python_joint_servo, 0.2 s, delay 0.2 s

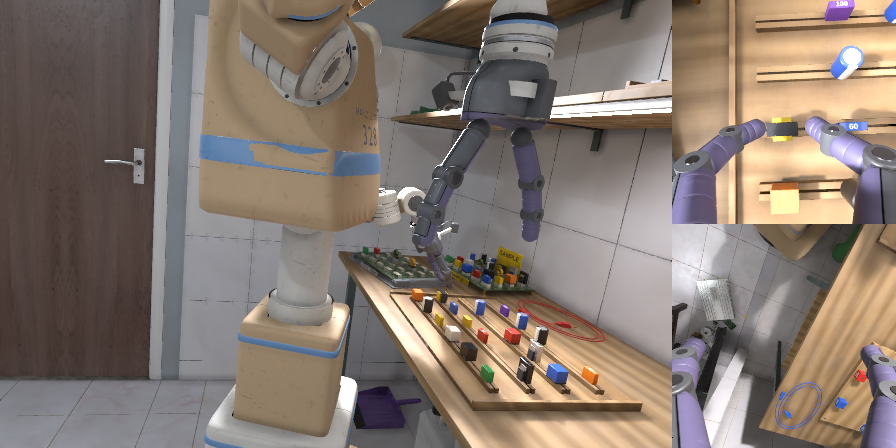R joints 150 59 -121 143 -81 34 129, 241 -342 1139, 0 0 -100, 77 64 0, 126, tips 0 -74 146, 0 74 147. L joints -20 24 -19 131 43 -78 93, 310 348 878, 49 15 -86, 30 -95 0, 33, tips 0 26 145, 0 -23 145. Torso joints 591. Base. Camera 158 -745 1204, -14 97 -19, 98 16 11
right.servo_j([2.620, 1.033, -2.116, 2.500, -1.409, 0.594, 2.244])
right.gripper.move(0.126)
right.move_thumb(0.000, -0.074, 0.146)
right.move_index(0.000, 0.074, 0.147)
left.servo_j([-0.352, 0.411, -0.334, 2.284, 0.759, -1.357, 1.622])
left.gripper.move(0.033)
left.move_thumb(0.000, 0.026, 0.145)
left.move_index(0.000, -0.023, 0.145)
torso.move(0.591)
base.move(0.000, 0.000, 0.000)

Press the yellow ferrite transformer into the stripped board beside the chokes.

right.servo_j([2.619, 1.032, -2.116, 2.499, -1.409, 0.594, 2.244])
left.servo_j([-0.420, 0.018, -0.004, 2.179, 0.438, -1.203, 1.446])
left.gripper.move(0.040)
left.move_thumb(0.000, 0.029, 0.147)
left.move_index(0.000, -0.028, 0.147)
